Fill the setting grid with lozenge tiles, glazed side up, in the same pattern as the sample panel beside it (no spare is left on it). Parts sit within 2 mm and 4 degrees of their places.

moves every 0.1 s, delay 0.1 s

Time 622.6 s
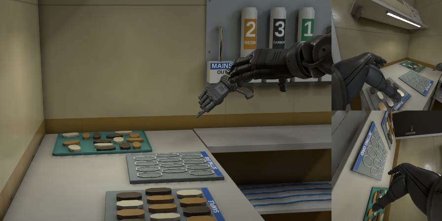C510 R529577660439575527459500409061t513489603i513589604m505537563r492534556l482533550e633529652 L547528495490562578593533485081t513510603i518411604m503411605r489410602l476412586e626558433

B513457521
B515452521
B516447521
R496499487 B517445525
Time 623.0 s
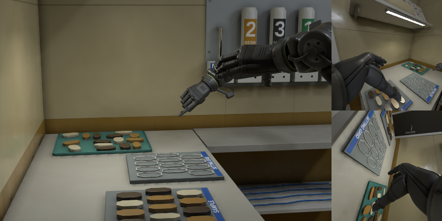C510 R514576669436574523465499406061t513489603i513589604m505537563r492534556l482533550e615529667 L544525505485562577593534491081t513510603i518411604m503411605r489410602l476412586e623558447

B520443528
B522441530
R503503510 B522439529
B520439528
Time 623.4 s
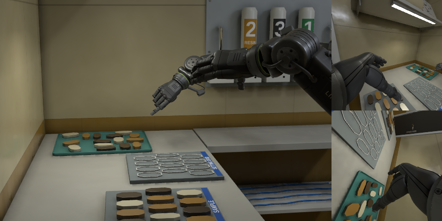C510 R485578672436575518473500404061t513489603i513589604m505537563r492534556l482533550e588529682 L527529511480561576595533499081t513510603i518411604m503411605r489410602l476412586e614557465

B518441527
B517444526
R499498496 B517448525
B516453522
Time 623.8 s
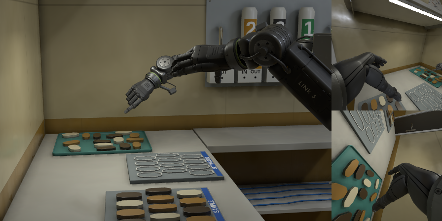C510 R459577680434575512482500402061t513489603i513589604m505537563r492534556l482533550e563529695 L515528523473562574594533507081t513510603i518411604m503411605r489410602l476412586e606558481

B513460519
B510467515
B508475512
B505484508
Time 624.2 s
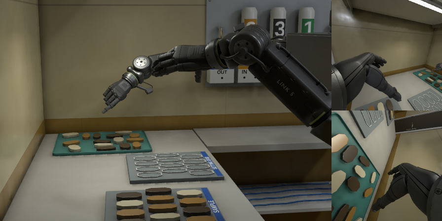C510 R445577682434575509486500401061t513489603i513589604m505537563r492534556l482533550e547529702 L508528528469562572594533511081t513510603i518411604m503411605r489410602l476412586e600558490

B502493504
hold
hold
hold
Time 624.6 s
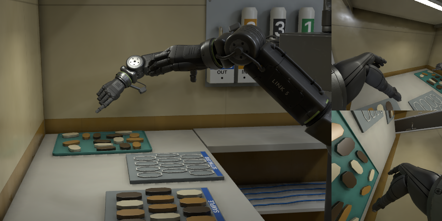C510 R442577682434574509487500401061t513489603i513589604m505537563r492534556l482533550e545529703 L507528528468562572593533512081t513510603i518411604m503411605r489410602l476412586e600558491

hold
hold
hold
hold
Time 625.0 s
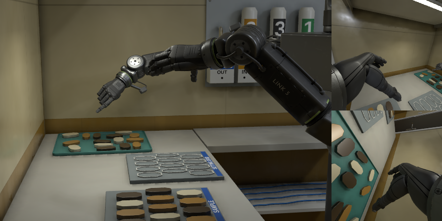C510 R442577682434575509487500401061t513489603i513589604m505537563r492534556l482533550e545529703 L507528529469562572594533512081t513510603i518411604m503411605r489410602l476412586e599557491

hold
R502502500e498504499 L502503500e499504501
R501510500e498511499 L501511500e499511501
R501520500e498519499 L501520500e499520501
